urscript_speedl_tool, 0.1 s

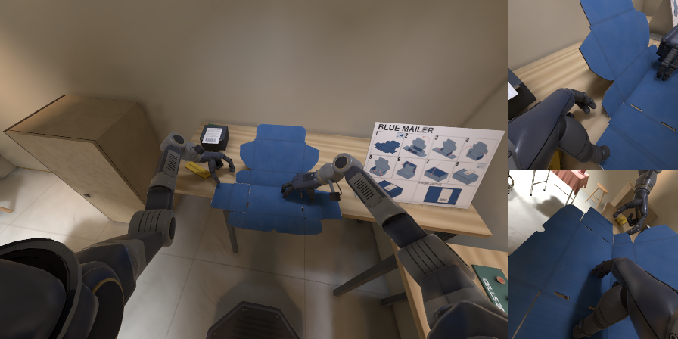R 176 650 421, -1 100 1, -97 -2 24, 95, tips 15 -9 124, 23 101 125, 6 101 124, -10 40 66, -21 39 60. L -124 622 515, 38 86 -35, -60 -6 -80, 69, tips 15 -6 125, 24 -90 126, 6 -89 125, -10 -40 66, -21 -39 60. Base. Camera 665, 0 75 66, 100 0 0

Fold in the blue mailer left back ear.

speedl(in_tool([-0.008, 0.002, 0.008, 0.00, 0.00, 0.00]), a=5) # right
rq_move(4) # right
set_thumb([0.000, 0.000, 0.000]) # right
set_index([0.000, 0.000, 0.000]) # right
set_middle([0.000, 0.000, 0.000]) # right
set_ring([0.000, 0.000, 0.000]) # right
set_little([0.000, 0.000, 0.000]) # right
speedl(in_tool([0.050, -0.072, 0.083, -0.01, -0.42, 0.33]), a=5) # left
rq_move(104) # left
set_thumb([-0.010, 0.147, 0.010]) # left
set_index([0.000, -0.059, 0.003]) # left
set_middle([0.000, -0.070, 0.008]) # left
set_ring([-0.010, 0.000, 0.029]) # left
set_little([0.009, 0.000, 0.029]) # left
set_base([0.000, 0.000, 0.00])
